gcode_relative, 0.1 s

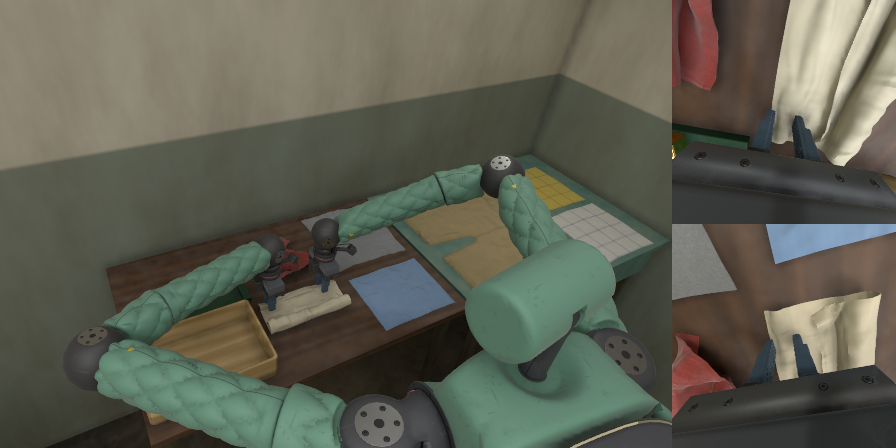R 739 90 14, 0 0 -100, -99 -15 0, 25. L 712 264 13, 0 1 -100, -99 -14 0, 25. Camera -224 486 1073, 72 -32 -62, -35 -93 7

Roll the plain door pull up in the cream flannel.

T1 G91 G1 X-0.6 Y-0.4 Z-0.1 A0.0 B0.0 C0.0 S16.3
T2 G91 G1 X-1.2 Y-0.3 Z-0.5 A0.0 B0.0 C0.0 S16.4
